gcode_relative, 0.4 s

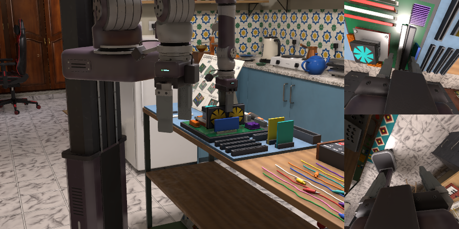R 291 -377 296, 0 0 -100, 0 -100 0, 94. L 159 489 127, 0 1 -100, 71 -71 -1, 44. Base. Camera 608 -1157 512, -37 90 -24, 92 38 -1

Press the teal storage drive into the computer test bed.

T2 G91 G1 X6.6 Y-3.1 Z31.3
